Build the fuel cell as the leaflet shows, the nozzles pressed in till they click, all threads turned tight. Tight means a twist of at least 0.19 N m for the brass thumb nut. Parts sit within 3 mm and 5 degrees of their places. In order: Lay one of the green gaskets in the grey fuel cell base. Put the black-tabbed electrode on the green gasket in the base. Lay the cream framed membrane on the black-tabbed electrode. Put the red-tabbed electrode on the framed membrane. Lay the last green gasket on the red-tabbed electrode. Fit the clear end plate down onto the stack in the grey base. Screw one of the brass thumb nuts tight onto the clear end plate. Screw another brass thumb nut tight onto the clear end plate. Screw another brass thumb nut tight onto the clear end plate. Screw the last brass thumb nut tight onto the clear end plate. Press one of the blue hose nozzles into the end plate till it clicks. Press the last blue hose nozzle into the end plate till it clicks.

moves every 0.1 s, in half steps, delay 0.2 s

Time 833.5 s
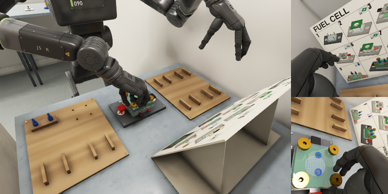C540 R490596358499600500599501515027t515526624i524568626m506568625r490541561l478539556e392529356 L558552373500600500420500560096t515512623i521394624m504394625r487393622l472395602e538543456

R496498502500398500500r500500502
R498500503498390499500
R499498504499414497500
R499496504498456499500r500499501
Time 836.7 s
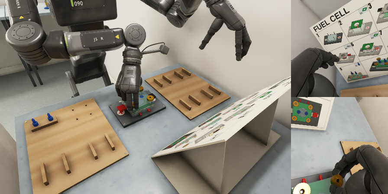C540 R491596357501600500477500403017t516529624i524559625m506562625r490541557l478541551e417548371 L559552373500600500420500560096t515512623i521394624m504394625r487393622l472395602e538543456

Re522486510
hold
hold
R497498508503490499500t500512497i499492498m500494498e496492495
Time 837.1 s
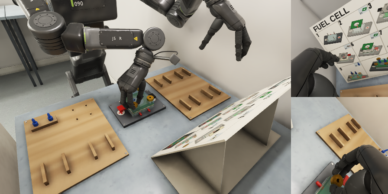C540 R491596357500600499434499425017t516529624i524559625m506562625r490542556l478542551e429542375 L559552373500600500420500560096t515512623i521394624m504394625r487393622l472395602e538543456

R497498508502474501500t500505499i499497499m500497499e486490486
R498498506502438501500t500499500i499500500m500500499e457486467
R498500506502404501500i499501500m500501500
R497498505502384501500t499498500m500501500
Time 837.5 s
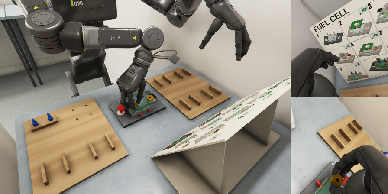C540 R491596357500600499443499418018t517529624i524561626m506563625r490542556l478542551e425540372 L559552373500600500420500560096t515512623i521394624m504394625r487393622l472395602e538543456

R498498503500380500500t499497500i500501499m500502500e409470446
R498498503501382498500i500501499m500502500
R498498503500382500500t500499500i500501499
R496498502500380500500t500501500e410472468
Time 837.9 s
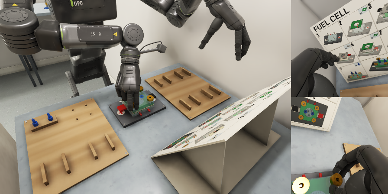C540 R491596358500600499507499400022t516527624i524563626m506565625r490542556l478542551e412537364 L558551373500600500420500560096t515512623i521394624m504394625r487393622l472395602e538543456

R497496501501384498500
R497496501501398498500
R498498499501412498500
R498498499501420498500m500500499
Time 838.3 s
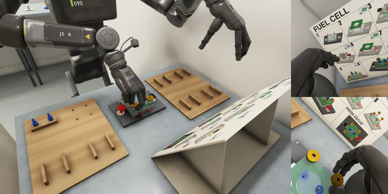C540 R490596358499600500583500444024t516526624i524564625m506566626r490542556l478542551e393530357 L558552373500600500420500560096t515512623i521394624m504394625r487393622l472395602e538543456

R501496498501426498500
R499496497498430499500
R500496500498432499500i500501500m500501500r500500501l500500501
R499498502499446497500i500503500r500498503l500499501
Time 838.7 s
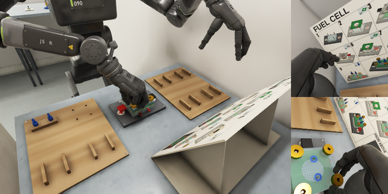C540 R490596358499600500599501490024t516526624i524564625m506566625r490542556l478542551e391527356 L558552373500600500420500560096t515512623i521394624m504394625r487393622l472395602e538543456

R498498503501470498500t499499500i500503500r500498506l501498505
Rr500500504l500499503e504498501
Rm500501501r500500503l501499505
Rr500500502l500499504
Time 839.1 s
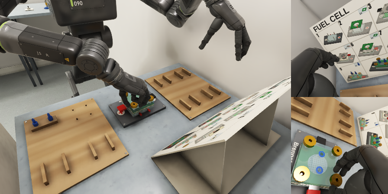C540 R491596358501600500597499525026t516526624i524567625m506567625r491541559l478541553e392530357 L558552373500600500420500560096t515512623i521394624m504394625r487393622l472395602e538543456

Ri500501500l501499504
Rt500500501r499500502l500500502
Rr499500502
Rt500504500i500496500m500494499r500499503
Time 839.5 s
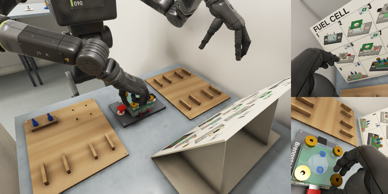C540 R490596358500600500597500526028t515526624i524568625m506568626r491541563l479539559e392529356 L558552373500600500420500560096t515512623i521394624m504394625r487393622l472395602e538543456

R499498502500502500500t500506500m500494500
R499498502500508500500m500495500r500500501
R499498502500514500500t500499500i500496500m501500500
R499498502500528500500m500500499
R498500503499548502500i500496500
